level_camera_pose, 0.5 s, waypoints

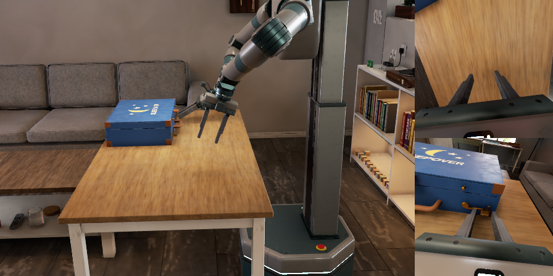R -162 664 2398, -87 50 -1, -1 0 100, 43. L -10 565 1701, -34 94 -1, 94 34 1, 60. Base. Camera 701, -1 32 95, 100 2 0
R460666850413550499499500600043 L497641675466594499594534501060 B500500500

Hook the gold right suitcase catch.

R460666849413549499499500600031
